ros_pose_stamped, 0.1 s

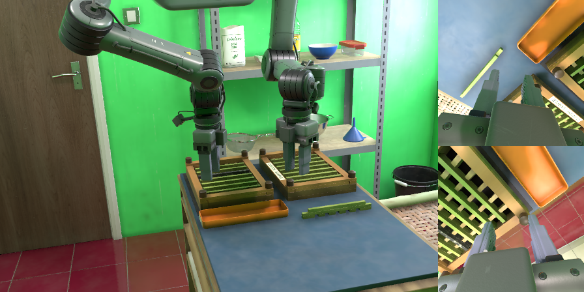R 256 -58 120, 0 0 -100, 86 -51 0, 50. L 358 142 143, 0 0 -100, -86 -50 0, 35. Base. Camera 1414 -254 594, -93 18 -33, 21 98 -5
right_pose: {position: {x: 0.2561, y: -0.0579, z: 0.1200}, orientation: {x: 0.868, y: 0.497, z: 0.000, w: 0.001}}
right_gripper: {position: 0.0498}
left_pose: {position: {x: 0.3581, y: 0.1422, z: 0.1430}, orientation: {x: -0.867, y: 0.498, z: 0.000, w: 0.002}}
left_gripper: {position: 0.0349}
base: {forward: 0.0000, left: 0.0000, turn_left: 0.000}

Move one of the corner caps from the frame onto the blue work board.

right_pose: {position: {x: 0.2103, y: -0.0320, z: 0.1088}, orientation: {x: 0.827, y: 0.562, z: 0.001, w: 0.001}}
left_pose: {position: {x: 0.3248, y: 0.1265, z: 0.1345}, orientation: {x: -0.828, y: 0.561, z: 0.001, w: 0.000}}
base: {forward: 0.0001, left: 0.0000, turn_left: 0.000}
